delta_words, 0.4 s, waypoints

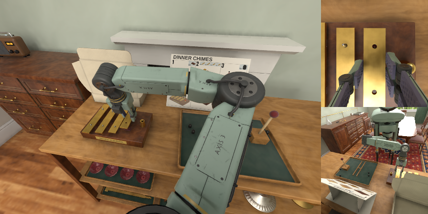R -147 434 447, 7 95 31, 98 0 -20, 35. Base. Camera 532, 0 65 76, 100 0 0

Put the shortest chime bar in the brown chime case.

R down 17 near 1 ccw 1 close 12 B500500500
